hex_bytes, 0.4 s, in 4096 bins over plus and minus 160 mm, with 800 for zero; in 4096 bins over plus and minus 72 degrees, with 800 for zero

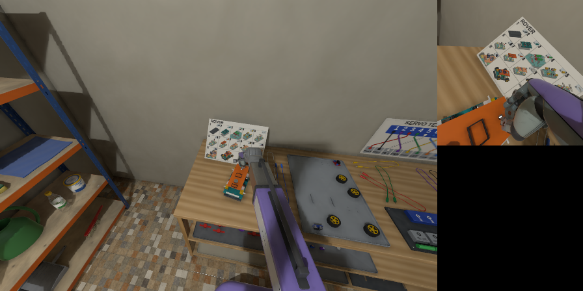R 143 748 681, 1 100 0, -13 0 99, 18, tips 14 30 122, 24 61 122, 6 65 123, -8 29 64, -17 31 56. Base. Camera 1680, 0 65 76, 100 0 0

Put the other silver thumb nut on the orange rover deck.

8027F38588027F280EF98800800800800800800800800800800800800800800800800800800
